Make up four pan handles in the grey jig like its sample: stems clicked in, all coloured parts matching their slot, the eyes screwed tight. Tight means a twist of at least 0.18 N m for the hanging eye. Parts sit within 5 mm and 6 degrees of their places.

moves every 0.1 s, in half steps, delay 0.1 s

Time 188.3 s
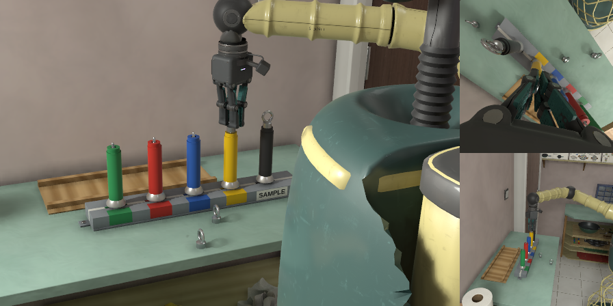C523 R503628608499600500417499444005e622576587

R500500500500602500500e499488498
R500500500500602500500
R500500500500602500500
R500500500501604498500
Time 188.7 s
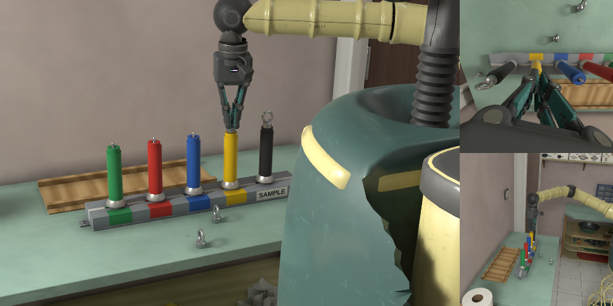C523 R502628608499600500402499519005e622572586

R500500500501604498500
R500500500500602500500e499484496
R502500499500602500500
R502500499500602500500
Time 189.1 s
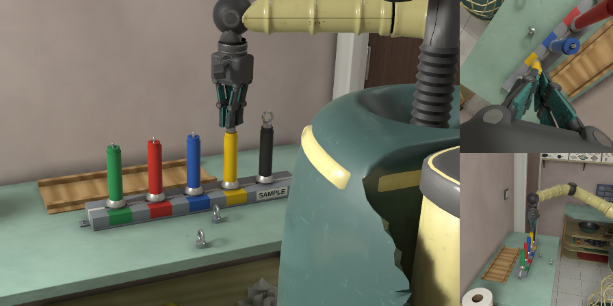C523 R502628608499600500436499577005e622568585

R501500498501602498500
R501500498501602498500e495482495
R501500498500604500500
R502500499500604500500
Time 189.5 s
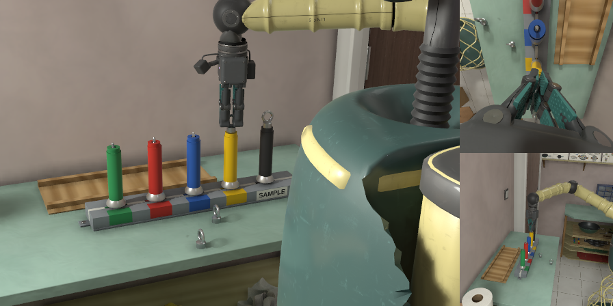C523 R502628608499600500518500598005e621563584

R501500498501602498500
R501500498501602498500
R501500498500602500500
R501500498498602499500e498478491
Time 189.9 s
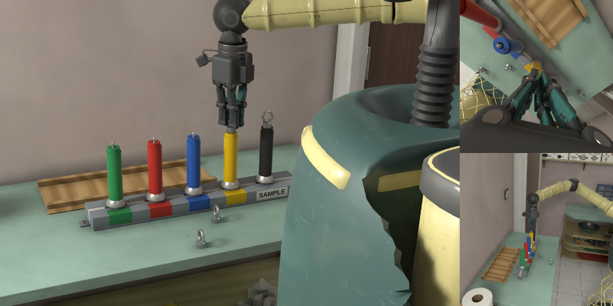C523 R502628608499600501582500557005e620557581

R501500498498602499500
R499500498500602500500
R499500496501602498500
R499500498498602499500
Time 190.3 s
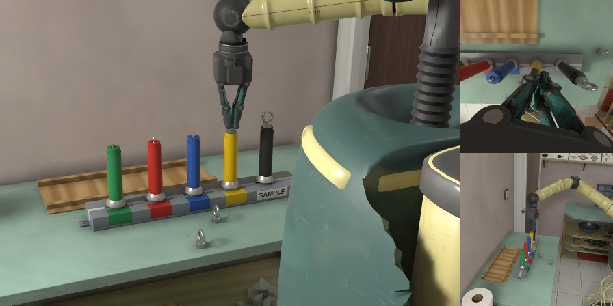C523 R502628608499600501600501492005e618550579

R499500498498602499500e491474487
R499500496500604500500
R499500498500606500500
R499500498500608500500
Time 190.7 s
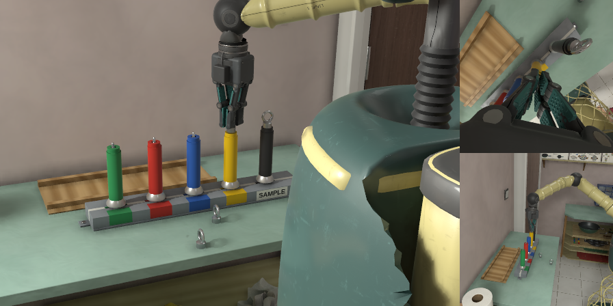C523 R503629608499600501565501424005e616543575

R499500498500604500500e484466483
R499500498498570499500
R499500498498528499500
hold
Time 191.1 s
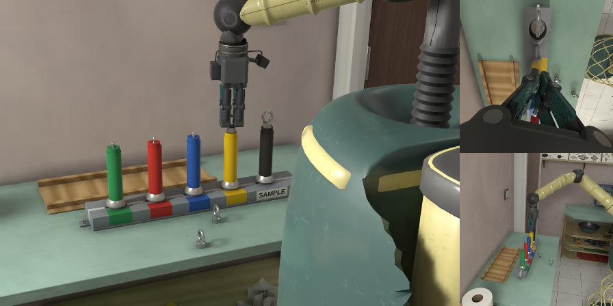C523 R503629608499600500508500400005e614538573

R499500498500500500500
hold
R499500498500500500532
hold
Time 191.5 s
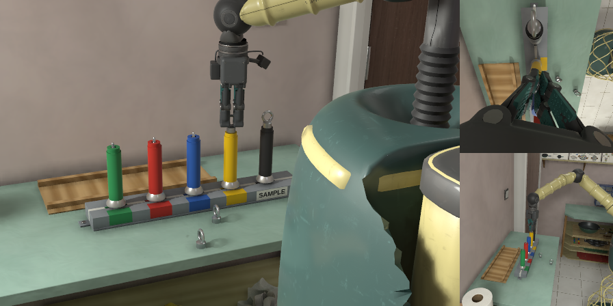C523 R503629608499600500507501400010e614538573

hold
hold
R500500500500496500500
R500500500500462500500
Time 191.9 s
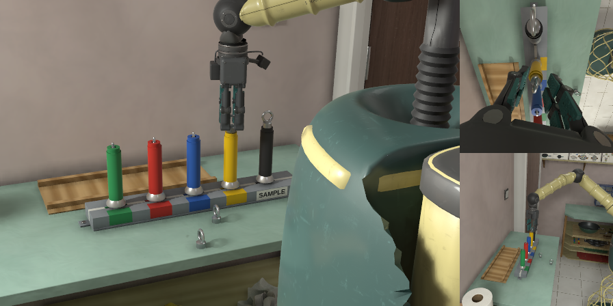C523 R503629608499600500508501400038e614538573

R500498500500420500500
R500498500500398500500
R500500500500394500500
R500500500500394500500
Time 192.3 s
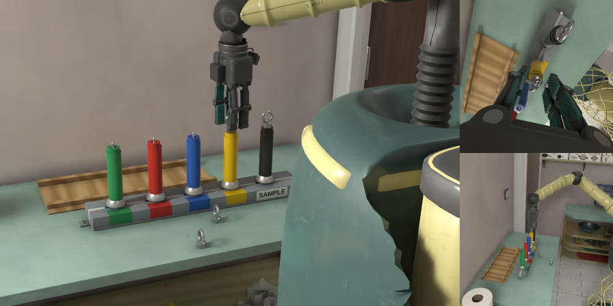C523 R503628608499600500577501436038e617545576

R500502500500396500500e512538518
R500500500500398500500
R500500500500398500500
R498500499500398500500
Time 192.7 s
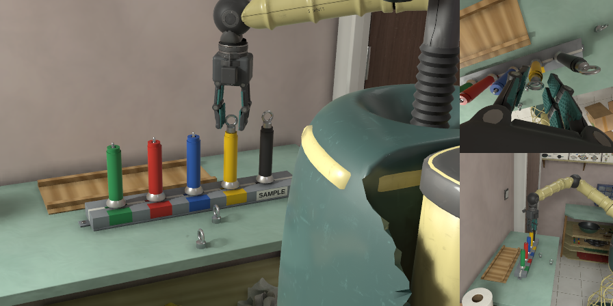C523 R503628608499600500600501500038e619552580

R499500498500398500500e511534513
R498500499500398500500
R502500501500398500500
R500500500500398500500
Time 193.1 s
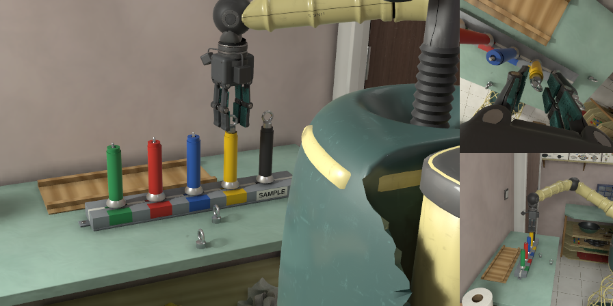C523 R503628608499600500571500570038e620559582

R499500498500396500500
R498500499500396500500
R500500500500398500500e504530509
R500500500500398500500
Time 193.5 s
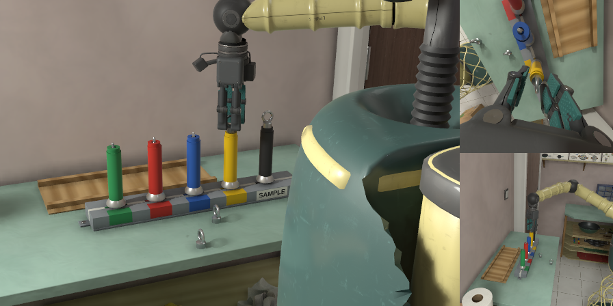C523 R503628608499600501491499600038e621564584

R501500498498398499500
R500500500500398500500
R498500499500398500500
R498500499500398500500
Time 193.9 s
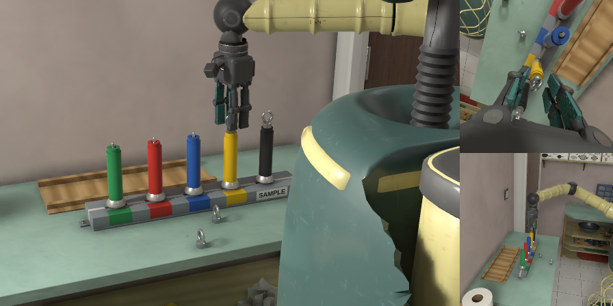C523 R502629608499600500423499564038e622569585

R498498499500398500500e502524507
R501500498500398500500
R500502500500398500500
R500500500500398500500
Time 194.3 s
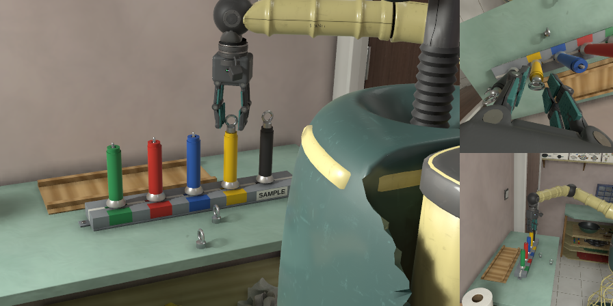C523 R503628608499600500400499492038e622573587

R499500498500398500500
R501500498500398500500e496520505
R500500500500398500500
R500500500500398500500
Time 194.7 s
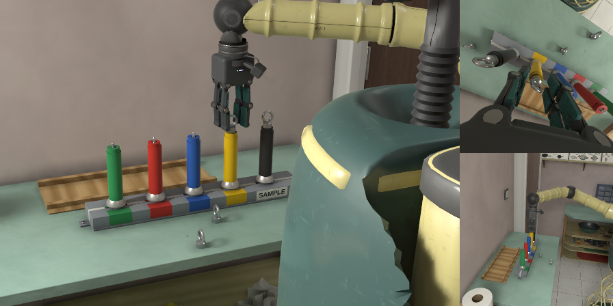C523 R503629608499600500435499424038e622577587

R498500499500408500500
R498498499500446500500
R498500499500482500500
R501500498
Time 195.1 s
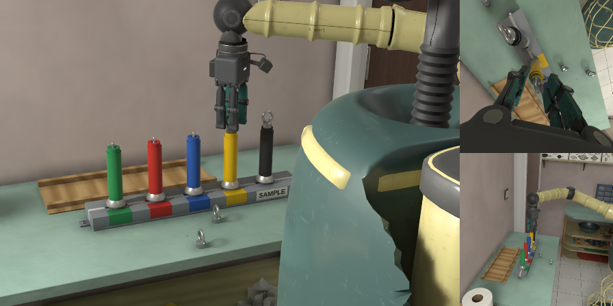C523 R502628608499600500465500406038e622578588

hold
R500498500502502501462
hold
R498500499500500500500
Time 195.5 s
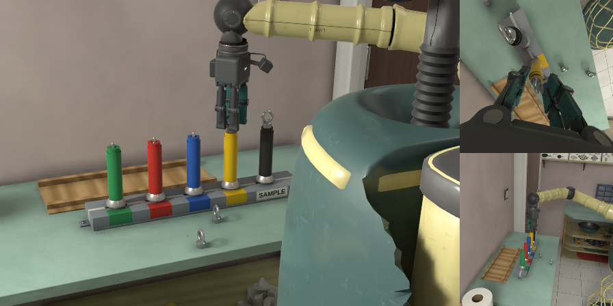C523 R503628608499600501464500407022e622578588

hold
hold
hold
R500500500501510498500
R499500498501546498500e498498499
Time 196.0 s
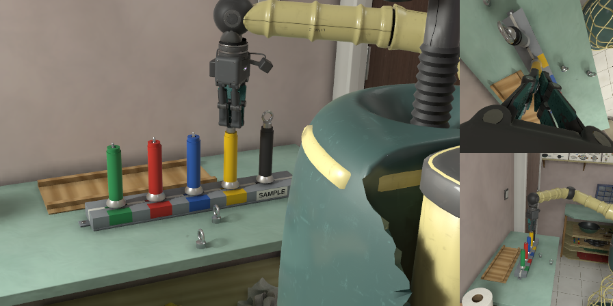C523 R502628608499600500463500407005e622578588

R499500498500584500500
R500500500500600500500
R500500500500602500500
R499500498500602500500e499488498
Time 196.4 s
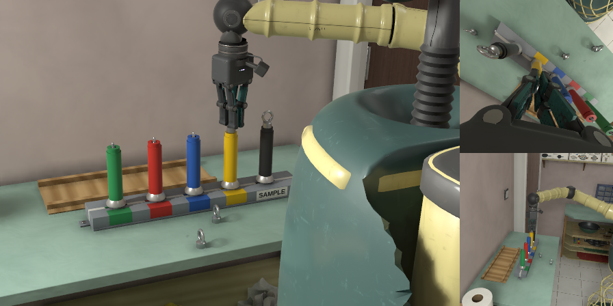C523 R502628608499600501411500454005e622575587

R500500500500602500500
R500500500500604500500
R501500498500604500500
R500500500500602500500
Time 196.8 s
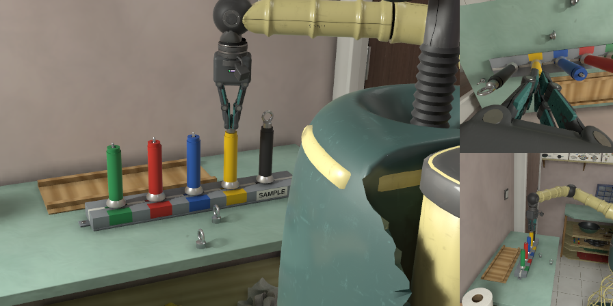C523 R502628608499600501405499530005e622571586

R500500500500602500500e499484496
R501500498500602500500
R501500498500602500500
R501500498500602500500
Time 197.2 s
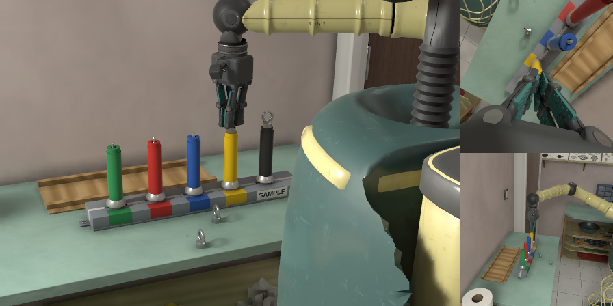C523 R502628608499600501453499588005e621567585

R502500499500604500500e502482494
R502500499500604500500
R501500498500602500500
R501500498500602500500
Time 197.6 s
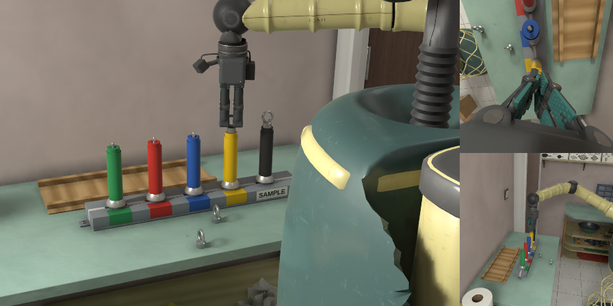C523 R502629608499600501529500596005e621562583

R501500498500602500500
R501500498500602500500e496480493
R501500498500602500500
R501500498500602500500
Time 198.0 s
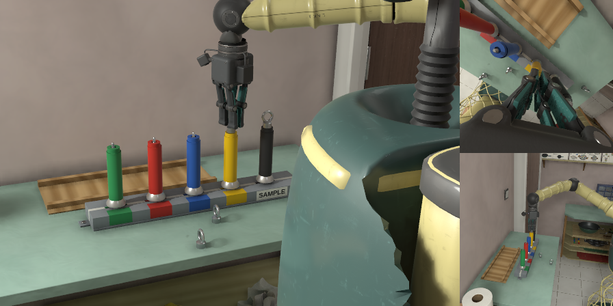C523 R502629608499600501588501547005e620557582

R501500496500602500500
R499500496500602500500
R499500496498602499500
R499500498498602499500e491474489
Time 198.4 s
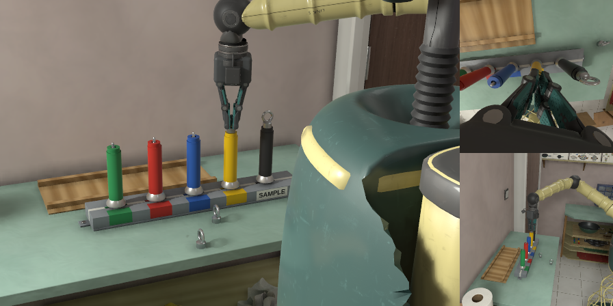C523 R503629608499600501596501472005e618550579

R499500496500604500500
R499500496500606500500
R499500498498608499500
R499500498498608499500e484468483
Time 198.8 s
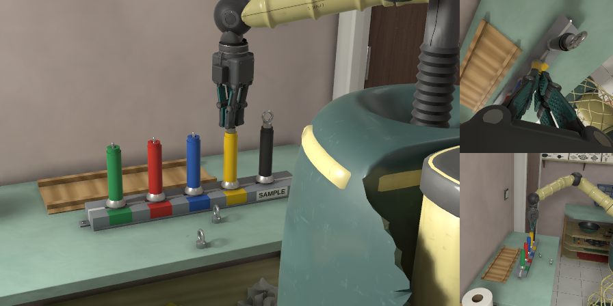C523 R503629608499600501555501416005e616543575

R499500498500586500500
R499500498500544500500
hold
hold
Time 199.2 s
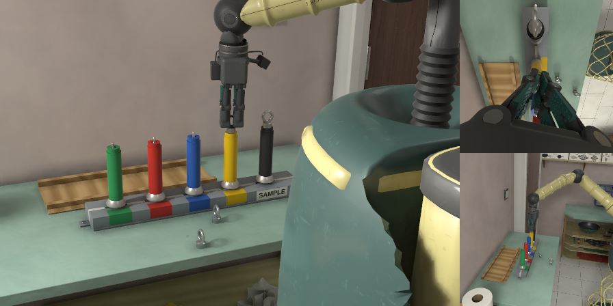C523 R503629608499600501507501400005e614539573

R499500498500498500532
hold
hold
hold
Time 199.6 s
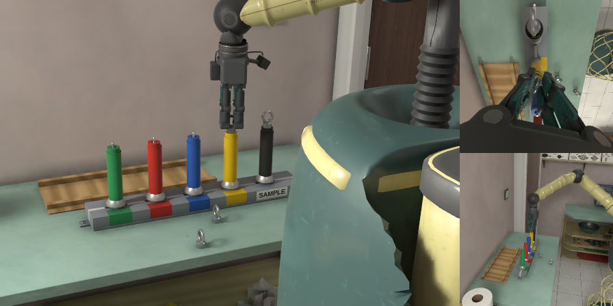C523 R502629608499600501508501400038e614539573

R500498500500496500500
R500500500500462500500
R500500500500422500500
R502500501500402500500
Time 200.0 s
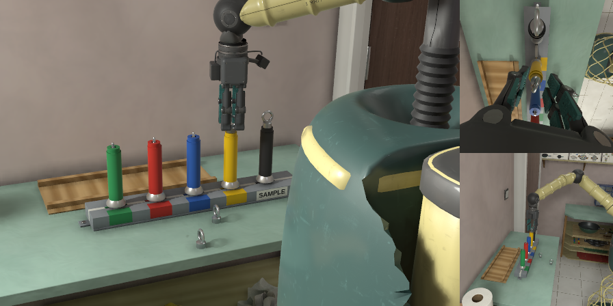C523 R502629608499600501537501407038e615542575

R500500500500400500500
R498500499500400500500e511538520
R498500499500398500500
R500500500500398500500
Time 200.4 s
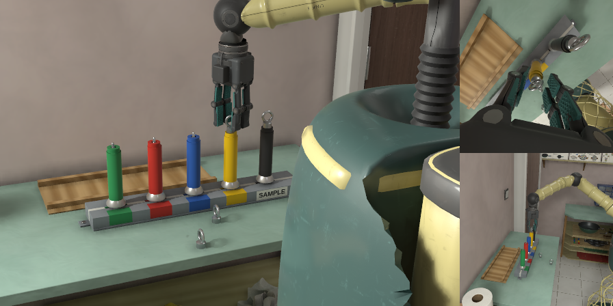C523 R502629608499600500591501459038e618550579

R502500499500400500500
R499500498500400500500
R498500499500400500500e507534512
R500502500500400500500
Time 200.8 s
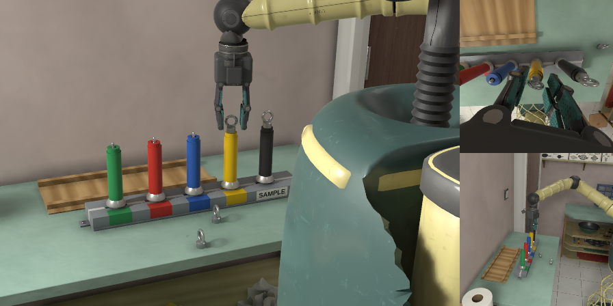C523 R502628608499600500597501525038e620556581

R502502501500400500500
R498498499500398500500
R498498499500402500500
R498500499500438500500
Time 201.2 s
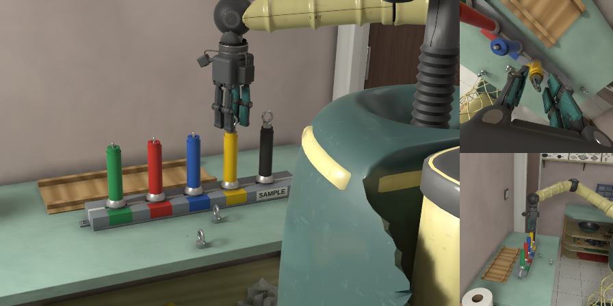C523 R502628608499600500545500590038e621561583

R501502498500478500500
hold
hold
R500498500500500500462
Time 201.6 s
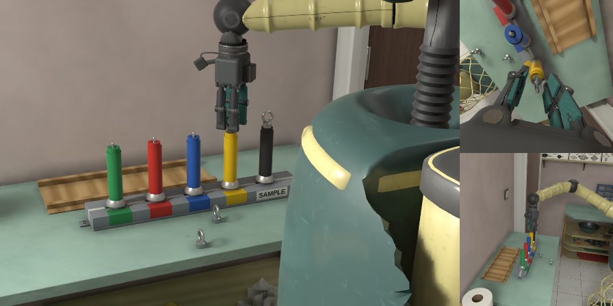C523 R503629608499600500535500593038e621562583

R500500500
hold
hold
hold
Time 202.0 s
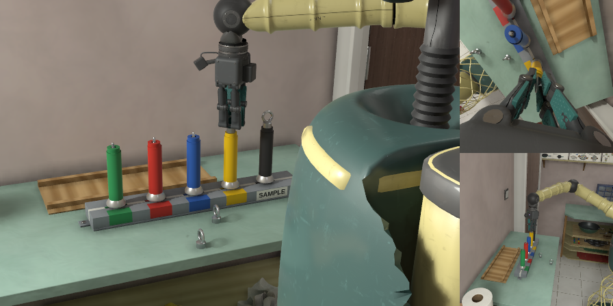C523 R503629608499600500535500594005e621562583

hold
R498500499500506500500
R498500499500540500500
R498500499500580500500e497486495
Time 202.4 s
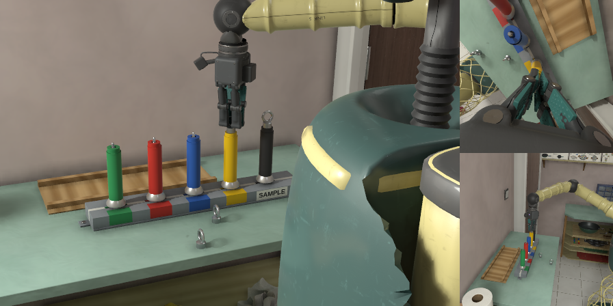C523 R503629608499600500547500588005e621561583

R496500499500598500500
R498500499500600500500
R498500499500602500500
R498500499500602500500e494474490
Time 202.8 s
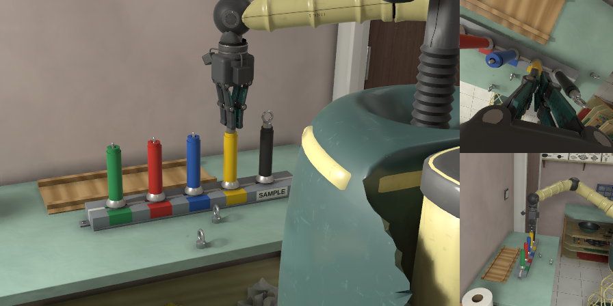C523 R502629608499600500598501522005e620556581

R498500499500602500500
R498500499500602500500
R498500499501602498500
R500500500500602500500e491472487
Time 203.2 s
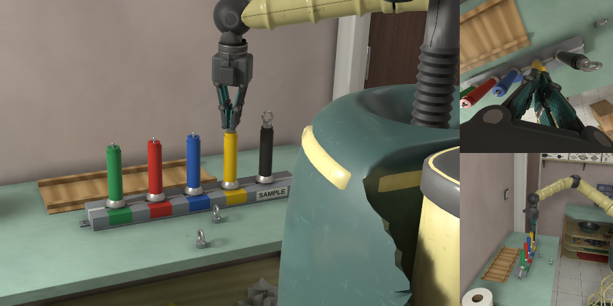C523 R502629608499600500590501456005e618549578

R502500501500584500500
R502500501500566500500
R500500500500558500500
R501500498501554498500
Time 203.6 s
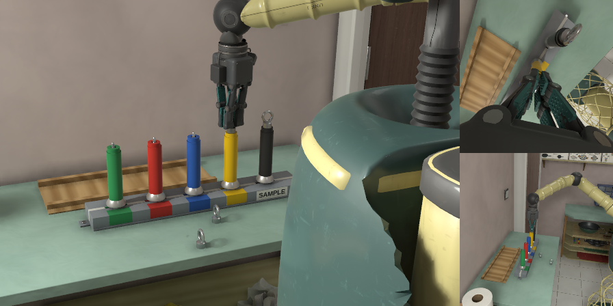C523 R502629608499600501554501416005e616544576

R501500498500536500500
hold
hold
R502500499498502499536
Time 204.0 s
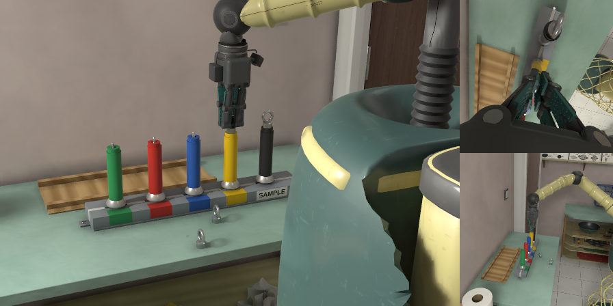C523 R502629608499600501540501409005e616542575

hold
hold
hold
R498494499
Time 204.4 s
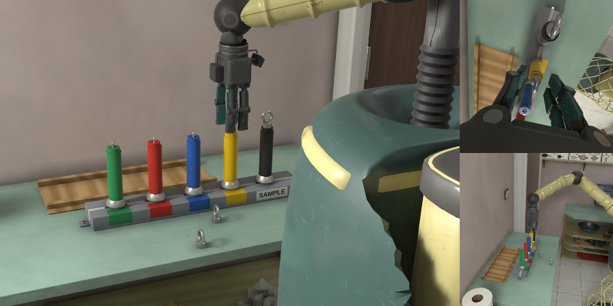C523 R503629608499600500540500408042e616543575

R498472499
R501446502
R521440514502494501500
R547452532501488498500e545500496
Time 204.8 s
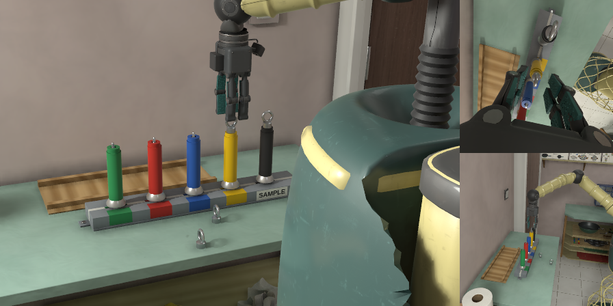C523 R504620609499600501541501409042e618539573

R568474548500484500500
R580494557500482500500
R584502558500480500500
R584502558500480500500
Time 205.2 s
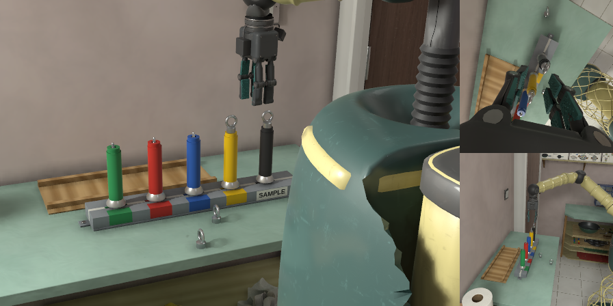C523 R521617620499600501553501415042e632543573

R584510558501480498500
R584518556501480498500
R578532555501482498500
R573546551500484500500e546542506
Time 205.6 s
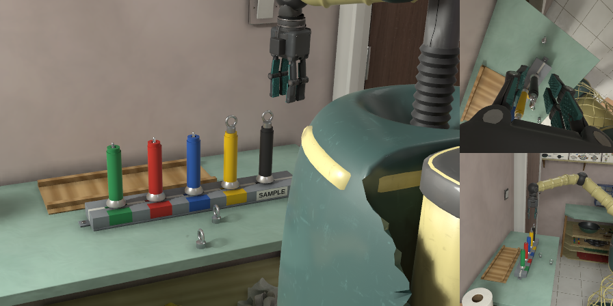C523 R541622634499600500566501425042e644549573

R563564544500486500500e539546509
R553578535501488498500e530546510
R537588525501490498500e520542512
R524594517502494501500
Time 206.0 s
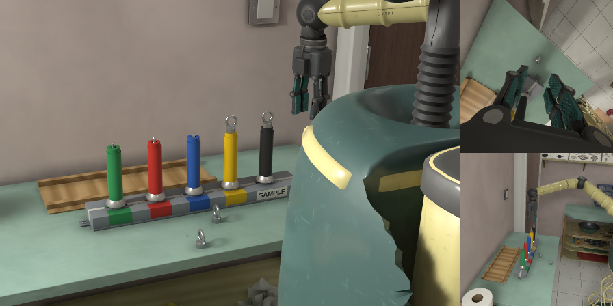C523 R551637641499600500572500431042e651559575

R514594510502496501500
R507590504
R502572501
R501552498
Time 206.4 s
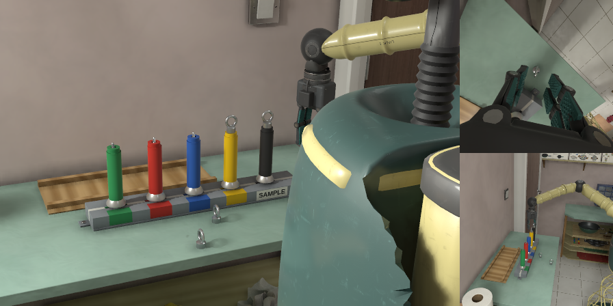C523 R554658643499600500573501432042e651567578

R501526498
hold
R496500499
hold
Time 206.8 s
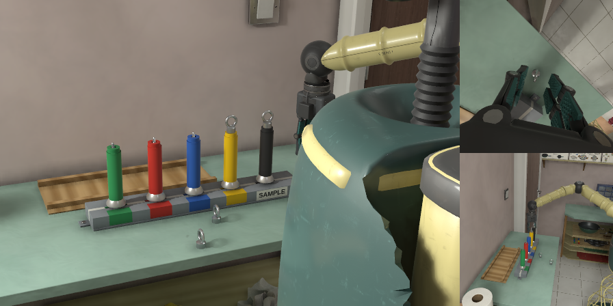C523 R553660643499600501573501432042e650568579

hold
hold
R500520500500498500500
R500540500500496500500
